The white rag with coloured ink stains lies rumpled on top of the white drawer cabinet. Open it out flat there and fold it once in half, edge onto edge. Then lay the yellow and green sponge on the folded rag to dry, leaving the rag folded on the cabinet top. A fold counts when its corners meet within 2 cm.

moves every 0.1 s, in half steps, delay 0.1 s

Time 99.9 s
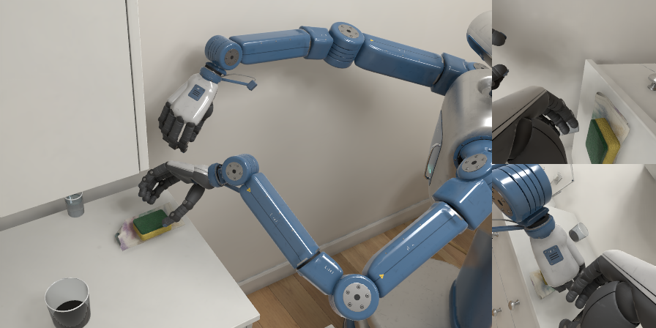C539 R472751586477597512453500412030t521540676i530592678m506592678r482593673l461596655e590708664 L456782548434563460555504416079t521484676i530384678m505384677r482383673l461380655e586790483

L558446457511500484500
L567444451512500480500
L570444447512500480500
L570446447514500478500
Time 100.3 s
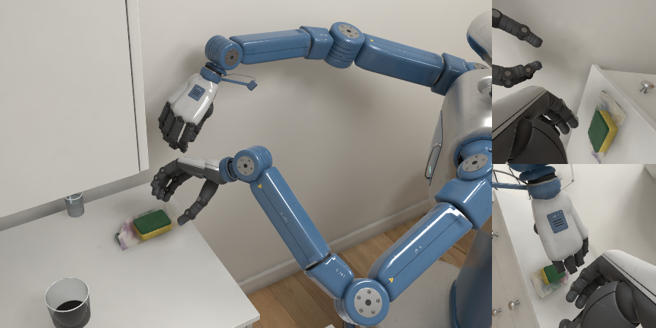C539 R472750586477597512453500412030t521540676i530592678m506592678r482593673l461596655e590708664 L468772539441573465555504416079t521484676i530384678m505384677r482383673l461380655e588784475

L572448447514500478500
L565452450512500480500
L558458457509500481500
L542470469509498485500
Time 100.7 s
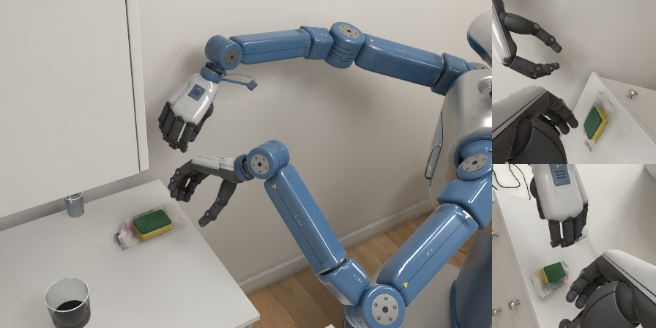C539 R472750586477597512453500412030t521540676i530592678m506592678r482593673l461596655e590708664 L483762529451583473554504416079t521484676i530384678m505384677r482383673l461380655e593777465

L528480480506498489500
L515490493
L507494497
hold
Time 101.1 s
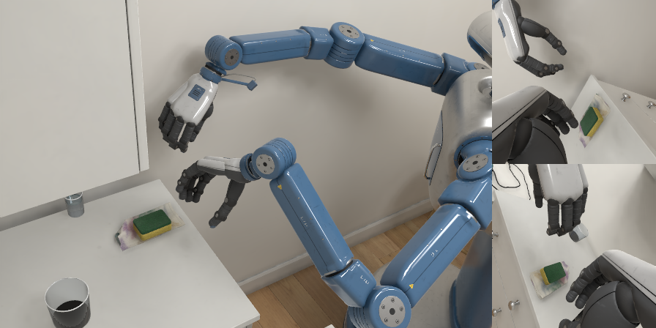C539 R472750586477597512453500412030t521540676i530592678m506592678r482593673l461596655e590708664 L488759525456586476555504416079t521484676i530384678m505384677r482383673l461380655e595774462

hold
hold
hold
hold
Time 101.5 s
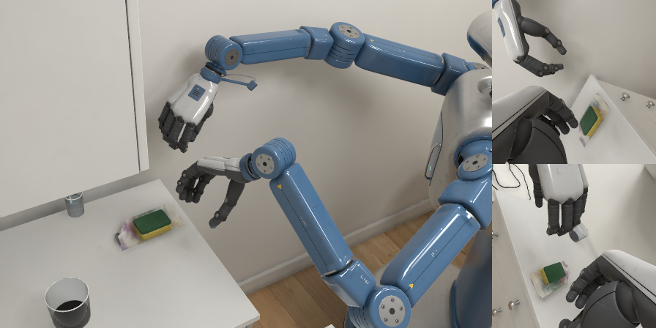C539 R472750586477597512453500412030t521540676i530592678m506592678r482593673l461596655e590708664 L488759525456587475555504417079t521484676i530384678m505384677r482383673l461380655e595774462

L502498502
hold
hold
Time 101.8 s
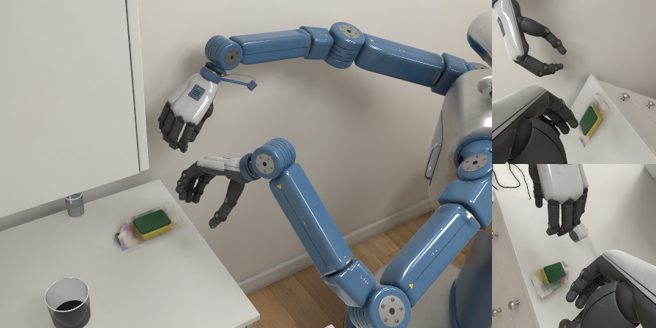C539 R472750586477597512453500412030t521540676i530592678m506592678r482593673l461596655e590708664 L488759525456587475555504417079t521484676i530384678m505384677r482383673l461380655e595774462

hold
hold
hold
hold
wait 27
done
